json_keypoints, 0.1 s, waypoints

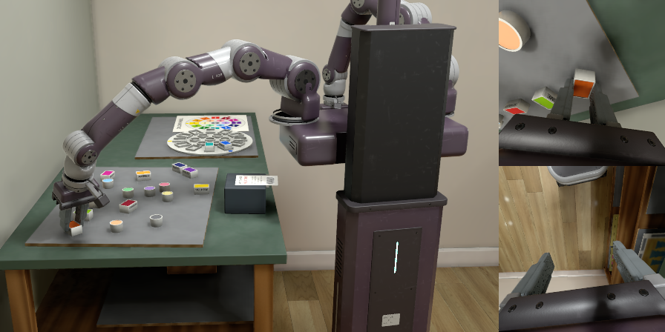R 411 -35 77, 0 0 -100, 0 100 0, 94. L -9 762 36, 32 20 -93, -53 85 1, 28. Base. Camera -1412 589 637, 93 -18 -32, -19 -98 0
{"right": {"points": [411.4, -35.0, 197.4, 411.3, -92.2, 77.5, 411.3, 21.8, 77.3]}, "left": {"points": [-46.9, 737.3, 147.2, -21.8, 782.3, 36.1, 3.7, 741.1, 35.7]}, "base": [0.0, 0.0, 0.000]}

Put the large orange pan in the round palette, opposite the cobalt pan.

{"right": {"points": [411.9, -35.7, 197.1, 411.8, -92.8, 77.1, 411.8, 21.2, 77.1]}, "left": {"points": [-46.7, 737.3, 155.9, -20.1, 780.5, 44.9, 2.9, 742.5, 44.5]}, "base": [0.6, 0.2, 0.000]}
